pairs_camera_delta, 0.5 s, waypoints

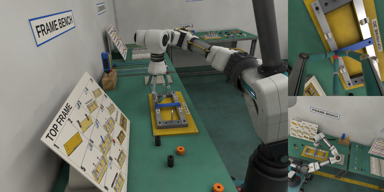R 63 23 943, 3 88 47, 64 34 -68, 7, tips 0 -10 199, 8 4 199, -9 6 199. Base. Camera 510, -7 -89 -46

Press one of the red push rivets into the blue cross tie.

position x=-1 y=-2 z=-1 rotation rx=+0.3 ry=+0.1 rz=-0.4 grip=-7 thumb thumb_x=+0 thumb_y=+4 thumb_z=-1 index index_x=-5 index_y=-3 index_z=-1 middle middle_x=+5 middle_y=-4 middle_z=-2 | base forward=+0 left=+0 turn_left=+0.0
